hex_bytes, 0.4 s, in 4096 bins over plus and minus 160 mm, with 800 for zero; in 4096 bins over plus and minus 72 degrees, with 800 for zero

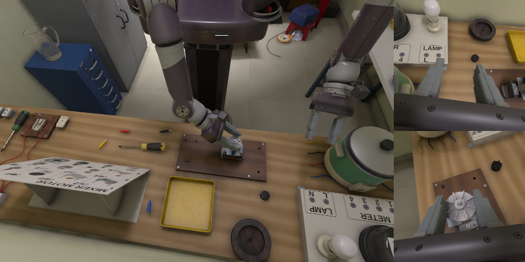R 108 606 308, 75 62 -24, -30 0 -95, 45. L 339 512 265, -23 63 -74, -95 0 30, 50. Base. Camera 738, -3 87 50, 100 4 0

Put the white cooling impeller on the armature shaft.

80080480280080080061C80080080080080080078C800800800
